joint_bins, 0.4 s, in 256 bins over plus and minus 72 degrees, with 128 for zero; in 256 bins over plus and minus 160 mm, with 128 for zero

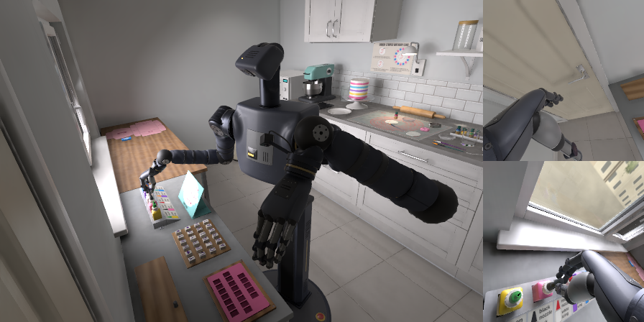R joints -30 28 45 117 17 -74 39, 287 -607 154, 3 -6 -100, 50 -87 7, 6, tips 15 35 124, 24 57 125, 7 55 125, -10 43 56, -22 42 51. L joints 71 71 -37 122 76 -97 42, 465 324 474, 0 0 -100, -100 0 0, 96, tips 15 12 123, 21 -106 124, 4 -106 125, -13 -107 122, -28 -104 102. Torso joints 802. Base. Camera 809 578 860, -64 -63 -44, -67 74 -7

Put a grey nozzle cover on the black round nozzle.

128 126 126 125 126 132 128 0 128 128 128 128 128 128 128 128 128 128 128 128 128 128 128 128 128 128 128 128 128 128 255 128 128 128 128 128 128 128 128 128 128 128 128 128 128 128 128 128 128 128
